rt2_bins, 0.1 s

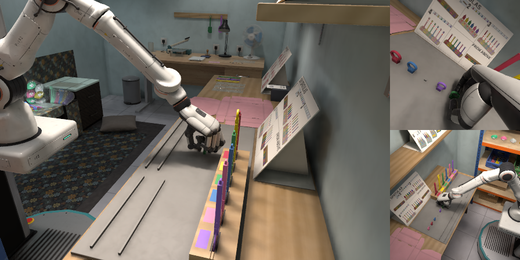R 719 164 818, 0 1 -100, 100 -3 0, 7, tips 24 46 155, 25 87 156, 9 61 105, -14 57 94, -30 55 84. Base. Camera 864 -710 1315, -19 89 -42, 98 22 3

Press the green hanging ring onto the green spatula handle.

0 128 128 127 128 128 128 243 128 128 128 128 128 128 128 128 128 128 128 128 128 128 128 128 128 128
